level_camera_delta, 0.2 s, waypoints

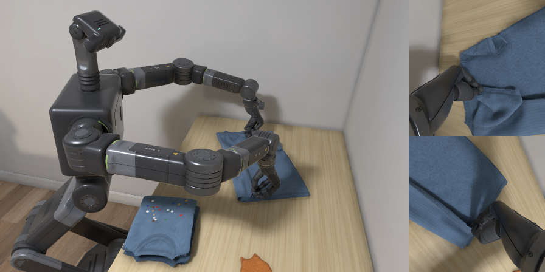R 181 763 829, -49 87 -6, 86 50 12, 0, tips 15 37 122, 21 48 125, 4 45 124, -12 47 122, -28 49 110. L 197 758 1203, -43 89 -16, -83 -45 -32, 0, tips 13 -48 123, 22 -48 125, 6 -56 128, -13 -47 122, -28 -49 109. Base. Camera 791, 0 54 84, 100 1 0

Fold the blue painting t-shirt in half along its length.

R502500500t505530484i497480489m502491495r500500500l500500500 L505501498499502501500t506467480i497520490m499516492r500500500l500500500 B500500500
